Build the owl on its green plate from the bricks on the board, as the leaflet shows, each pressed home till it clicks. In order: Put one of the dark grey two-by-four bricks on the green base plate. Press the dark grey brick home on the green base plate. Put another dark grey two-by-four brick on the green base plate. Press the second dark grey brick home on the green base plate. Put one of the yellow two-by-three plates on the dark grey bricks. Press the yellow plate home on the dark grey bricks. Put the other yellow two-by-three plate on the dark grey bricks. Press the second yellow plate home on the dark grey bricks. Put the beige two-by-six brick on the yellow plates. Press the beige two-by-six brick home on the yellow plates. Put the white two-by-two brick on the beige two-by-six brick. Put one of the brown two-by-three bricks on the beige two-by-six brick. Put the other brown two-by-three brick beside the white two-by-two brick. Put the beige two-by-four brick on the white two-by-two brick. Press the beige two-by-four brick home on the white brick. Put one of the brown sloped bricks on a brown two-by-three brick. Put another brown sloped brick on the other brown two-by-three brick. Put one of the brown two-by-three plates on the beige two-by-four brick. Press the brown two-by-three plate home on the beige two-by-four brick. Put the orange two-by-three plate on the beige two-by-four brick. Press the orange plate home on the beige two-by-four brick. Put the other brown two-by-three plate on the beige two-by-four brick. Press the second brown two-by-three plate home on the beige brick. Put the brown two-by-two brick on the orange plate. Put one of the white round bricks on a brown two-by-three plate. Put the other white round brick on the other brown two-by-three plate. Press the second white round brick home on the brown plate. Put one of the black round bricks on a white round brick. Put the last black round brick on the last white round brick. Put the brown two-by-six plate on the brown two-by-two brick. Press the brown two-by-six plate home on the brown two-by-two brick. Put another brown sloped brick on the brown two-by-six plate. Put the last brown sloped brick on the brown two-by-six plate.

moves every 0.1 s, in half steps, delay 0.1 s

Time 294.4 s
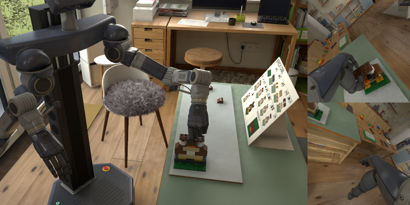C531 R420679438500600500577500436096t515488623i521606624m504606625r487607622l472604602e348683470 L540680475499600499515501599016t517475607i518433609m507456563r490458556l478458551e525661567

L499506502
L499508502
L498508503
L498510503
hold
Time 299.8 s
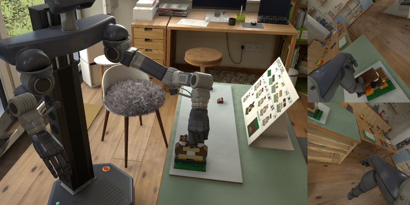C531 R420679437500600500577500436096t515488623i521606624m504606625r487607622l472604602e348683470 L539680469499600500515500599023t517480608i517427608m507457574r490459566l479461560e525659562

L515480502t500498497
L526490499
L531500497
L531508499
L518510501
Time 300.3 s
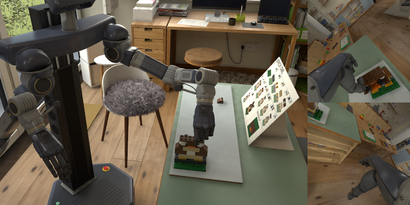C531 R420679437500600500577500436096t515488623i521606624m504606625r487607622l472604602e348683470 L545676468499600499515501599022t517479607i517427608m507457574r490459566l479461560e526655560

L503512502
L499516502t500499500
L499520502
L499522502
L500526504
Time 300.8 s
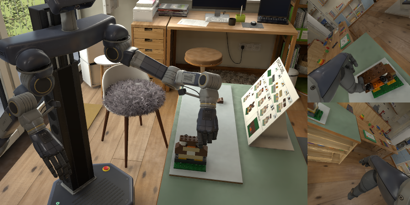C531 R420679438500600500577500436096t515488623i521606624m504606625r487607622l472604602e348683470 L547680468499600499515501599022t517479606i517427608m507457574r490459566l479461560e525656560

L499534502t500500501
L500542500t500501502
L500542500t500502503
Le497516510
Lt500503504
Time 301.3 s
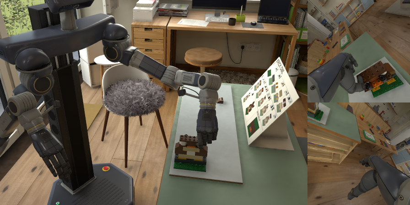C531 R420679438500600500577500436096t515488623i521606624m504606625r487607622l472604602e348683470 L547681469500600499515501599019t517476604i517427608m507457574r490459566l479461560e525657559

Lt500504505
Lt499504505
Lt499505505
L498540499t499505506
L498530499t499505506
L500518500t499505506
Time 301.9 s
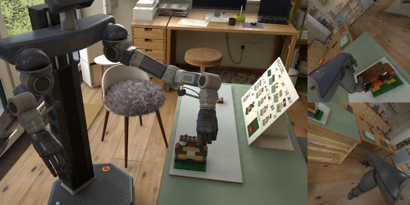C531 R420679438500600500577500436096t515488623i521606624m504606625r487607622l472604602e348683470 L547681468500600500515500599020t516478605i517427608m507457574r490459566l479461560e526656560

L502504501
L501488503
L500470504
L499456506t500501500
L497466505t501497497
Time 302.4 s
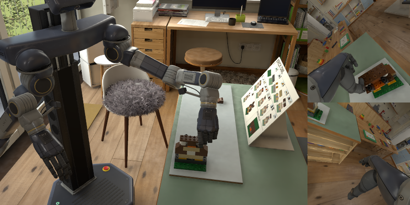C531 R420679437500600500577500436096t515488623i521606624m504606625r487607622l472604602e348683470 L547678468499600500515500599025t516482610i517427608m507457574r490459566l479461560e526654559

Lt501496496
hold
L500498500
hold
hold
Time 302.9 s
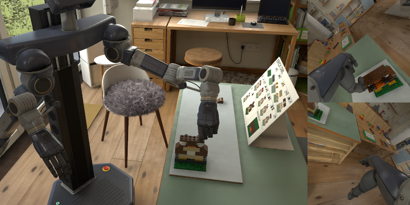C531 R420679437500600500577500436096t515488623i521606624m504606625r487607622l472604602e348683470 L547673468499600499515501599022t517479606i517427608m507457574r490459566l479461560e527652559

hold
Lt500501501i500499502
Lt501505509i499493510
Lt501516516i498480516
Lt499527515i499474513
Lt500526507i500480505
